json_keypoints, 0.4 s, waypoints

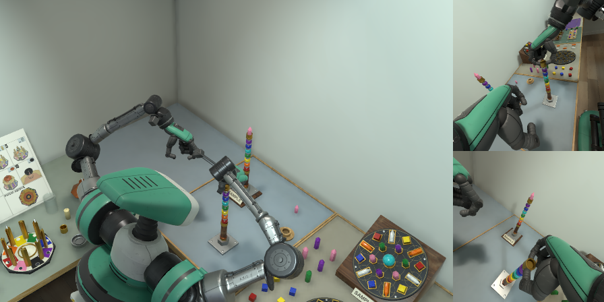R 452 1 1050, -5 19 -98, 98 18 -1, 9, tips 18 29 107, 18 63 108, 6 43 64, -10 41 57, -22 41 52. L 420 197 1066, -23 -22 -95, -69 72 0, 24, tips 16 -19 106, 17 -74 107, 6 -43 74, -10 -40 66, -21 -39 59. Base. Camera -437 -871 2257, 55 54 -64, 72 -69 4
{"right": {"points": [457.6, -20.9, 1168.1, 437.7, -1.3, 1050.5, 466.2, 4.1, 1050.1], "thumb": [17.8, 29.1, 106.6], "index": [17.7, 63.3, 107.8], "middle": [6.3, 43.2, 64.5], "ring": [-9.8, 40.6, 57.3], "little": [-21.5, 40.6, 52.5]}, "left": {"points": [447.2, 223.1, 1180.4, 404.6, 212.9, 1066.4, 435.3, 180.9, 1066.4], "thumb": [16.5, -19.3, 106.5], "index": [16.6, -74.2, 107.4], "middle": [6.5, -43.2, 73.8], "ring": [-9.7, -40.0, 65.8], "little": [-21.3, -38.9, 59.4]}, "base": [0.0, 0.0, 0.000]}

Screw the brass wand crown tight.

{"right": {"points": [442.6, -17.7, 1167.7, 443.3, 6.8, 1049.8, 461.0, -2.6, 1049.6], "thumb": [17.9, 31.2, 105.6], "index": [17.7, 61.3, 106.8], "middle": [6.3, 44.0, 64.2], "ring": [-9.9, 40.8, 56.9], "little": [-21.8, 41.3, 52.2]}, "left": {"points": [447.5, 223.2, 1179.9, 405.0, 213.0, 1066.0, 435.7, 181.1, 1066.0], "thumb": [16.4, -19.4, 106.5], "index": [16.1, -73.9, 107.2], "middle": [6.5, -44.0, 73.2], "ring": [-9.8, -40.6, 64.9], "little": [-21.2, -39.1, 58.9]}, "base": [-0.1, 0.0, 0.000]}
